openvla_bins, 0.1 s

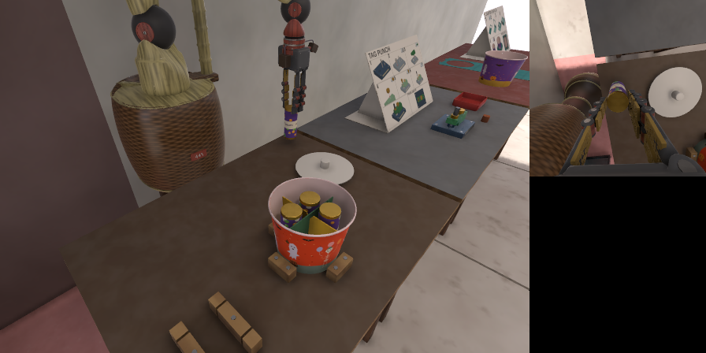R 89 -240 964, 1 81 59, 64 45 -63, 42. Camera 528, -2 -80 -59

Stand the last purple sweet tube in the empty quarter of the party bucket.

128 133 111 128 123 125 62
